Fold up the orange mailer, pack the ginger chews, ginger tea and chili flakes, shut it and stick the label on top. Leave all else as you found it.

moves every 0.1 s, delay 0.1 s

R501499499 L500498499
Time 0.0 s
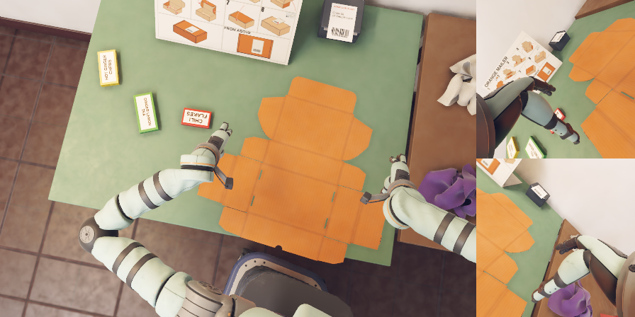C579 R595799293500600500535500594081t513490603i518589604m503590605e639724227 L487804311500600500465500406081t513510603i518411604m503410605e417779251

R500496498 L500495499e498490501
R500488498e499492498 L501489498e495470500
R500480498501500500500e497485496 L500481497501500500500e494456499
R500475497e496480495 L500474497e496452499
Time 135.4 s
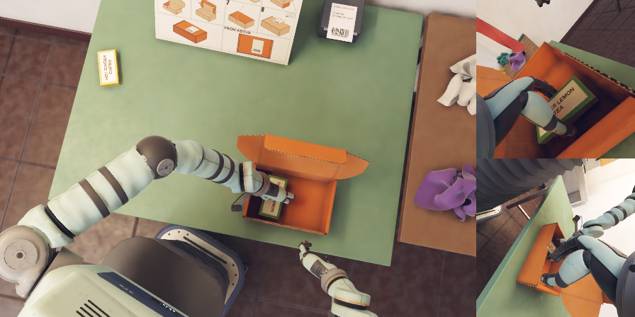C579 R550811244523589539413500550034t513516604i518562606m504563605e574715173 L524840283500600500402500519070t513502605i518419605m503419606e455740291

L498451500
L493444501501499500500
L485449501501499500500t500502500i500498500m500498500
L469465504502498500500e475469522
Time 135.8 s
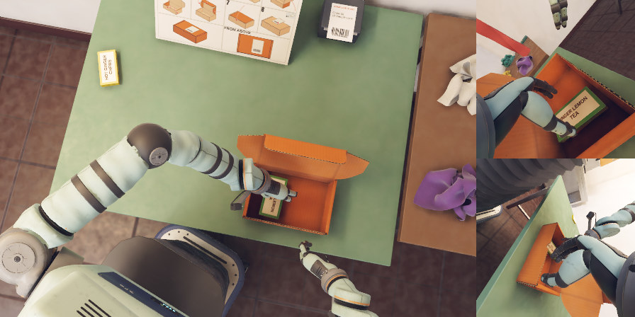C579 R550811244522589539413500550034t513516604i518562606m504563605e574715173 L523824283500600501402500518070t513502605i518419605m503419606e453725296

L453481508503498500500
L446491509503498500500
L444496510503497500500
L444498509503497501500
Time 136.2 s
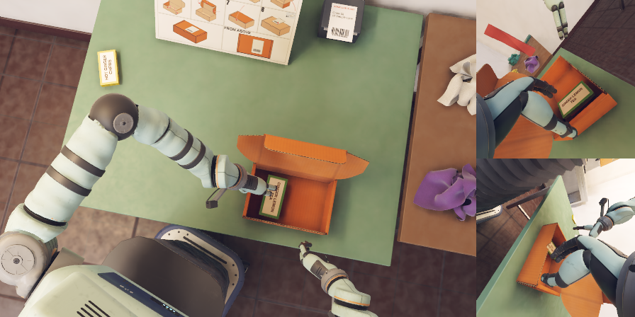C579 R550811244522589539413500550034t513516604i518562606m504563605e574715173 L506814286501600506401500515074t513504605i518417605m503418606e436717308

L444499509503497501500
L445499509503497501500e453501514
L444500509504497501500e451499511
L444500510504497500500e449501507
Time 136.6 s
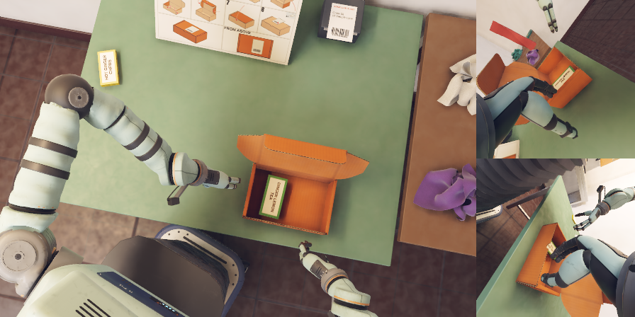C579 R549811244523589539413500550034t513516604i518562606m504563605e574715173 L482813290500599511401499510074t513504605i518417605m503418606e413719317

L444499510503498500500
L443499509503498501500
L444500509504497501500
L445500510504497500500
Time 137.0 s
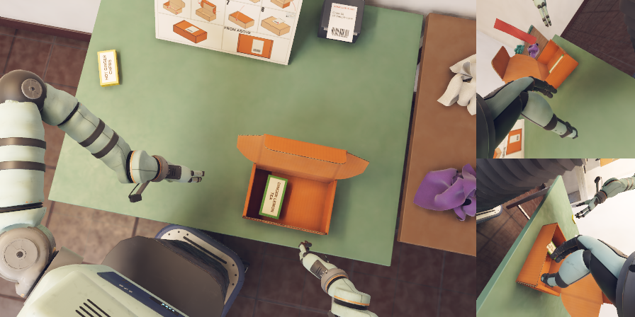C579 R549811244522589539413500550034t513516604i518562606m504563605e574715173 L458813294500599516400499507074t513504605i518417605m503418606e389720318

L445499510503497500500e443493483
L445500509503497501500
L446500510504497501500
L447499514504497500500
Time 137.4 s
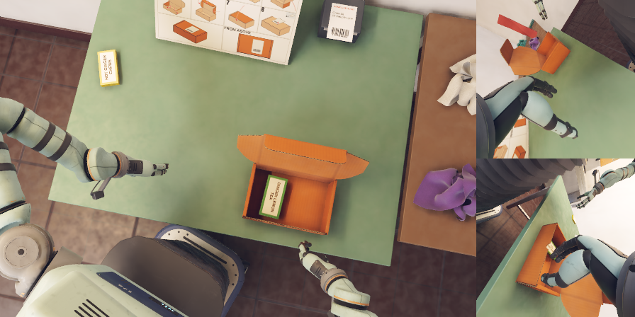C579 R549811244523589539413500550034t513516604i518562606m504563605e574715173 L434814298499598521400498502074t513504605i518417605m503418606e364718310

L451499520503497500500
L462500532503497501500
L474500544504497501500
L484499551504497500500
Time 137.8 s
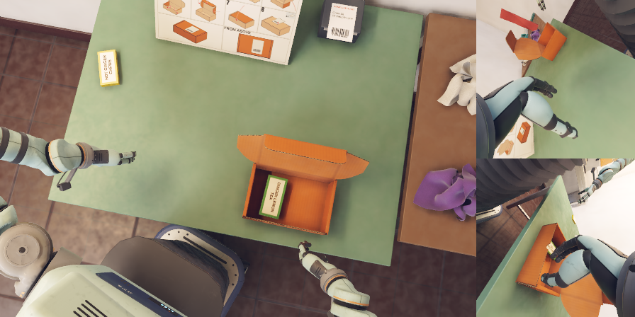C579 R549811244523589539413500550034t513516604i518562606m504563605e574715173 L413814307498596527400498498074t513504605i518417605m503418606e345714296

L489499553504497500500
L491499553504497500500
L490498552504497500500
L489498552504496500500
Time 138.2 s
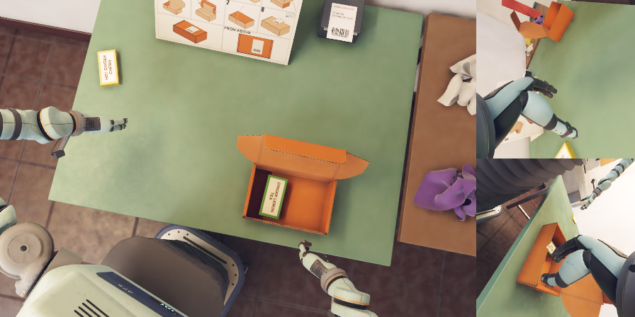C579 R549811244523589539413500550034t513516604i518562606m504563605e574715173 L407814331496595531400498493074t513504605i518417605m503418606e345714296

L490498552505497500500
L491499552505497500500
L491499552504497500500
L491499553504497500500
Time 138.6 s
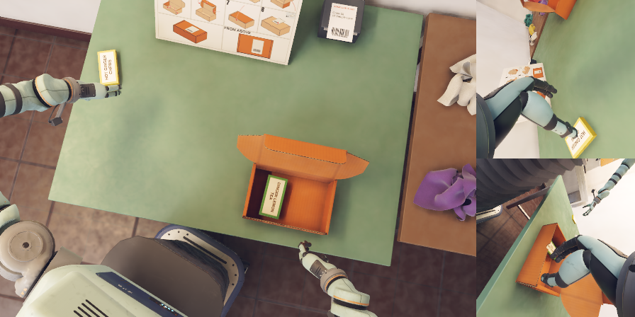C579 R549811244523589539413500550034t513516604i518562606m504563605e574715173 L402814354495593536401499489074t513504605i518417605m503418606e348719299

L492503551505496500500
L493517542505496500500
L494529530504497500500
L497521515503498500500
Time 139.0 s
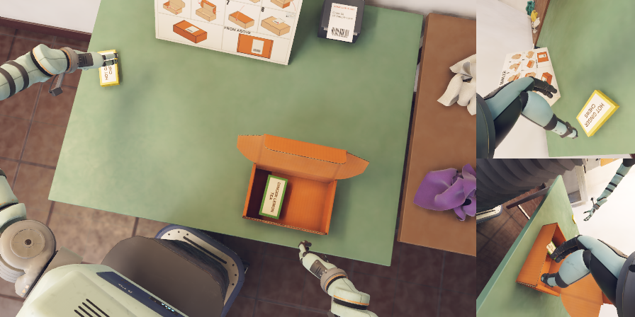C579 R549811244523589539413500550034t513516604i518562606m504563605e574715173 L398817376493591541401500484074t513504605i518417605m503418606e355730305

L500507503
hold
hold
hold
